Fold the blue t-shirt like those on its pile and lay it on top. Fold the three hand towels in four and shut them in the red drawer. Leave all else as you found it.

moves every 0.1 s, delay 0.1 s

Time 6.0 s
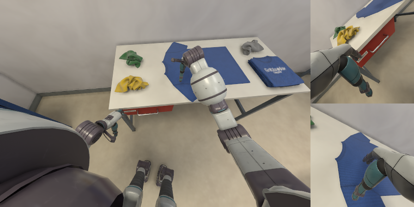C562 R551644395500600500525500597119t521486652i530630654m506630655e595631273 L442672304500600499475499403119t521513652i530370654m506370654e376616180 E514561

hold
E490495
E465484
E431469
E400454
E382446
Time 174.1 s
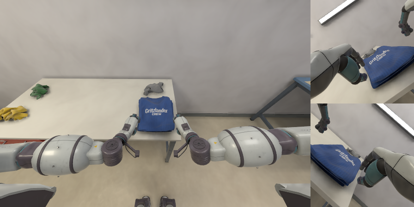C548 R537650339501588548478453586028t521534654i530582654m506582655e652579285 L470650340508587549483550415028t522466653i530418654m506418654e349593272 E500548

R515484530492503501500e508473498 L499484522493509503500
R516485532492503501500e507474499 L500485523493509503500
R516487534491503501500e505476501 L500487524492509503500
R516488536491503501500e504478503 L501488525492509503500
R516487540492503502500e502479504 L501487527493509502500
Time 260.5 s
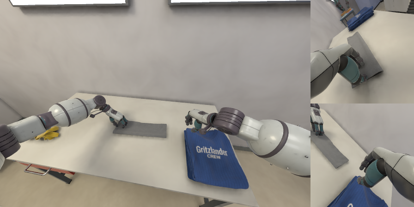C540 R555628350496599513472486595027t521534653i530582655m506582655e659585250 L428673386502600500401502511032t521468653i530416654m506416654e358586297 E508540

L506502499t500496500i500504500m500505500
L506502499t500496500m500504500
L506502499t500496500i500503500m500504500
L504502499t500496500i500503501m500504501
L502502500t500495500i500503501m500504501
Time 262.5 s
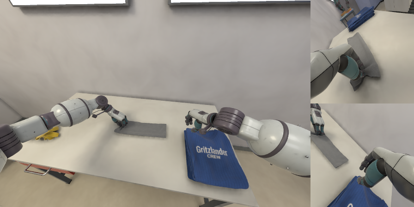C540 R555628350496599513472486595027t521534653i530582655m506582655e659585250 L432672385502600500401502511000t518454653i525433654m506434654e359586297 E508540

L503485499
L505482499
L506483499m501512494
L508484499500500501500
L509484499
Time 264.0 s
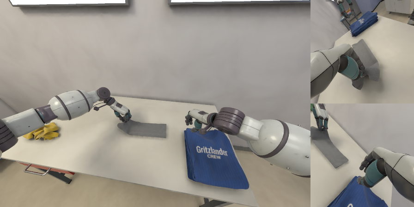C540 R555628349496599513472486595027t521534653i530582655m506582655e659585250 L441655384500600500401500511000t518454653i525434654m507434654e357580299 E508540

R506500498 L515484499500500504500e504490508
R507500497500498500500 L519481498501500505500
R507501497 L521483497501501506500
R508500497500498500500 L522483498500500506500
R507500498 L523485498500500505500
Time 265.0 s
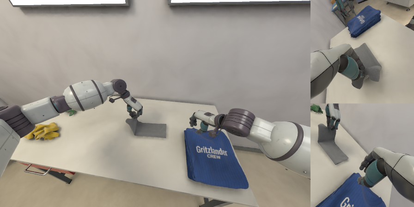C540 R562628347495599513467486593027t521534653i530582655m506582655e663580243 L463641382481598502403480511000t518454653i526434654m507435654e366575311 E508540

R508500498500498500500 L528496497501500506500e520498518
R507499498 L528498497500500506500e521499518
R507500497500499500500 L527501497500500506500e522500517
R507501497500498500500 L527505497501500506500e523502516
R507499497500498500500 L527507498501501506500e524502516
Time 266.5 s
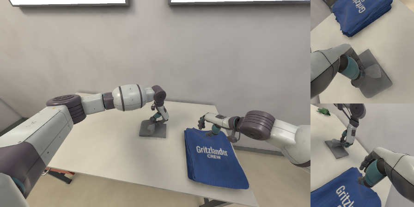C540 R573628342494599513458486590027t521534653i530582655m506582655e668570230 L503655378450586505414449510000t518454653i526434654m507435654e406580334 E508540

R507500497500499500500 L519520498501501505500
R506500498500499500500 L515517498501500504500e523504505
R504500499 L511512499501500503500
R502500499 L505505500
L501504499
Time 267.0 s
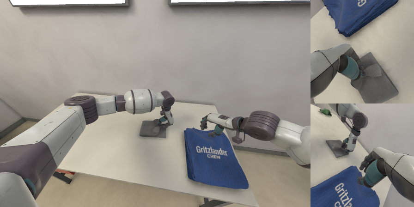C540 R576628342494599513456486589027t521534653i530582655m506582655e669568227 L510663378443582507419443509000t518455653i526434654m507435654e418583338 E508540

R499500500500499500500
L500499500500500500500
R500500500
hold
hold
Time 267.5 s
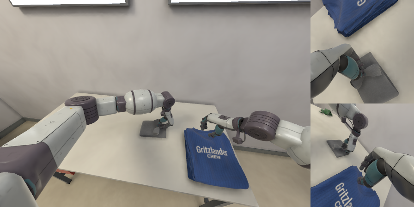C540 R576628341494599512456486589027t521534653i530582655m506582655e669567227 L510664377443582507419443509000t518454653i526434654m507435654e419583338 E508540

hold
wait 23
L502502500500500502500
L505504500500500503500
L506504499500500504500
L505504500501500504500
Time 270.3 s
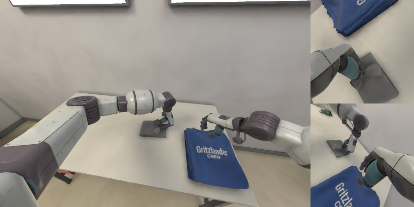C540 R576628341494599512456486589027t521534653i530582655m506582655e669567227 L511665377441581507420441509000t518455653i526434654m507435654e421584338 E508540

hold
L501501499
hold
hold
hold
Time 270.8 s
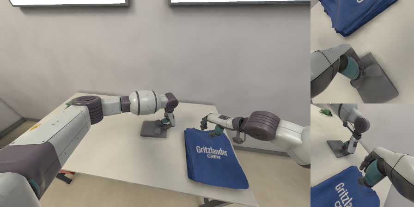C540 R576628341494599512456486589027t521534653i530582655m506582655e669567227 L513665377439579507422438509000t518455653i526434654m507435654e424584339 E508540

hold
L500500500500500499500t507468486i503517492m500508496
L501500500499500497500t505487495i503502498m499495499
L501499500499500497500t503509499i504485500m499485500
L501499500500500497500t502516500i503481501m500481501
L501499500500500497500t501519501i502481501m500483501
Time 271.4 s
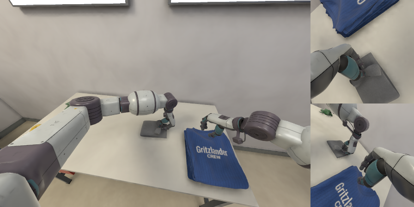C540 R576628341494599512456486589027t521534653i530582655m506582655e669567227 L513666377441581507420441509004t520454652i529430653m506429653e423584338 E508540

L501500500500500497500t500511501i500491501m500492501
Lt500503500i500498500m500498500
Lt500499500m500501500
Li500501500
Li500501500
L500500500499500499500
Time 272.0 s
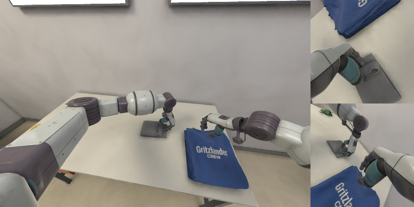C540 R576628341494599512456486589027t521534653i530582655m506582655e669567227 L513665377444583507418444509035t521470653i530414654m506414655e421585338 E508540

L503501499499500497500
L505501499499500494500
L509502499499500490500
L512501499499500487500
L514500497499500486500
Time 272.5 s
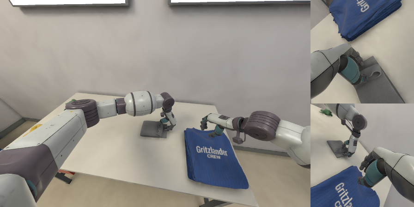C540 R576628341494599512456486589027t521534653i530582655m506582655e669567227 L517666377454589505412454510035t521470653i530414654m506414655e419587336 E508540

L516499497498500486500
L517499497498500485500e491510493
L518498498499499485500
L514495498499498487500
L509491498499498489500
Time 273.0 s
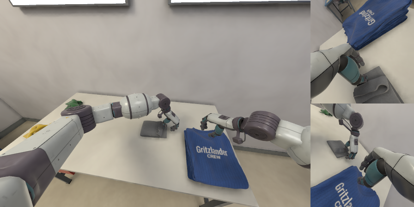C540 R576628341494599512456486589027t521534653i530582655m506582655e669567227 L527666375479598503403478510035t521470653i530414654m506414655e414593332 E508540

L504485499499497490500
L502480500499496492500
L501480500499497494500
L500484499500498496500
L500492500500499497500
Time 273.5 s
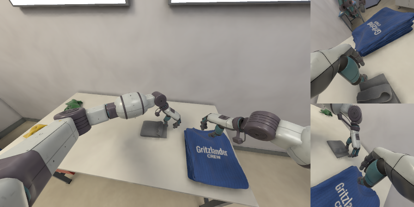C540 R576628341494599513456486589027t521534653i530582655m506582655e669567227 L530657375493600500400493505035t521470653i530414654m506414655e408595329 E508540

hold
hold
hold
L495499501500500499500t500502500i500498500m500498500
L488500502500501498500t500506500i500494500m500494500
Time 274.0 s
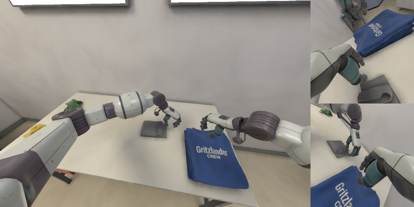C540 R576628341494599512456486589027t521534653i530582655m506582655e669567227 L530656375495600500400495505035t521470653i530414654m506414655e406595329 E508540

L482500503500501497500t500509500i500491500m500491500
L478501503499502495500t500511500i500490500m500490500e480500491
L477501503499502495500t500511500i500490500m500489500
L478503504499502495500t500511500i500489500m500489500
L481503503499502495500
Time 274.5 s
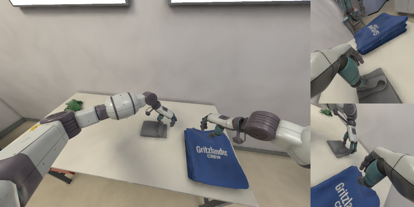C540 R576628341494599513456486589027t521534653i530582655m506582655e669567227 L520656376503600500400503508062t521483653i530401654m506400655e398595325 E508540

L483503503500502495500
L484504503500502496500
L486506503499502497500
L488512502
L490518501500500500500
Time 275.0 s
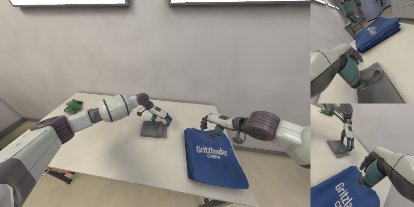C540 R576628341494599513456486589027t521534653i530582655m506582655e669567227 L511658378511599499401511512074t521489653i530395654m506395655e391598319 E508540

L494520501
L499520500
L504517499
L508512499e506503503
L514506498
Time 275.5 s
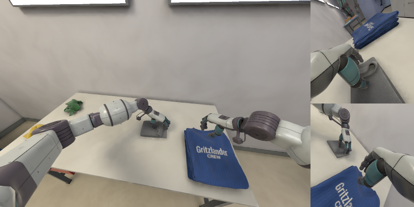C540 R576628341494599512456486589027t521534653i530582655m506582655e669567227 L510668378510599499401510511074t521489653i530395654m506395655e391602317 E508540

L519503497
L521500497
L520500497
L520500497t501500500
L519500497
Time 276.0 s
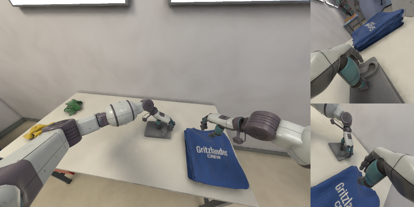C540 R576628341494599512456486589027t521534653i530582655m506582655e669567227 L520669376510599499401510511075t521490653i530395654m506395655e397603320 E508540

L515500497
L511500498
hold
L502500500
Lt500499500
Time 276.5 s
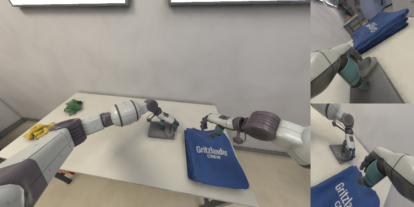C540 R576628341494599512456486589027t521534653i530582655m506582655e669567227 L526669375510600499401510511075t522490653i530395654m506395655e402604321 E508540

hold
hold
hold
hold
hold
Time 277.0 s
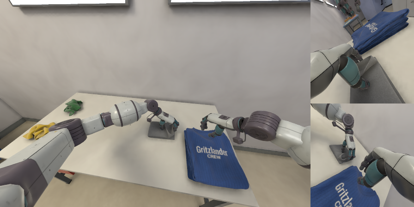C540 R576628341494599512456486589027t521534653i530582655m506582655e669567227 L526669375510599499401510511075t522490653i530395654m506395655e402604321 E508540

Lt499498500
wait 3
L499495500500500498500t500498500i500501500m500501500
L498490500499500496500t500495500i500505500m500504500e493497498
L498488500499500493500t500492500i500508500m500508500
L501490500499500490500t500490500i500510500m500510500
L507496498498500488500t500490500i500510500m500511500
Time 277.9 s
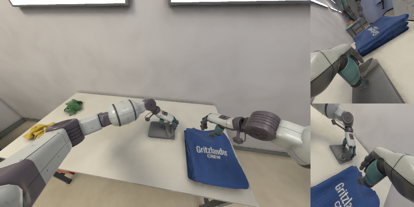C540 R576628341494599513456486589027t521534653i530582655m506582655e669567227 L526665375518598498402518511062t521483653i530401654m506400655e400604320 E508540

L514498498498500487500t501489499i500508499m500504499
L518501498499500488500t500502500i499500500m500501500
L518503498499500490500t500502500i500501500m500502500
L519502497499500492500t500501500m500501500
L519500497500499494500t501484498i500510499m500504499
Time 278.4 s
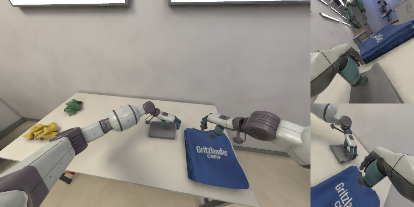C540 R576628341494599512456486589027t521534653i530582655m506582655e669567227 L535664374538593495408538511049t521477653i530408654m506408654e402613315 E508540

L515495497t500499500i500500501m500501500
L511489497500498501500t500498500i500501500m500502500e501491507
L506484499500496505500t499506501i500496500m500499500
L502482499500494507500
L500481498500494507500m500499500
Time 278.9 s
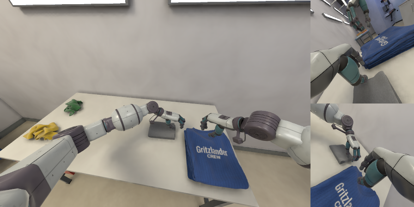C540 R576628341494599513456486589027t521534653i530582655m506582655e669567227 L541659373537593497407537506042t521473653i530411654m506410654e404613317 E508540

L500478499501494507500
L499481500501495507500
L500486500500496505500
L500492500
hold
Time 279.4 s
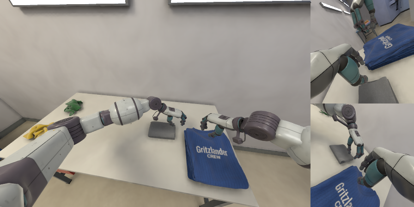C540 R576628341494599512456486589027t521534653i530582655m506582655e669567227 L540651373526597501403526497045t521474653i530409654m506409654e402603322 E508540

hold
hold
R498500501 L490496499500497501500
R495500501500499500500 L479492497500493501500e477490495
R490499502499498500500 L467487496500490501500e465485490
R487499502499498499500 L459485495499487502500
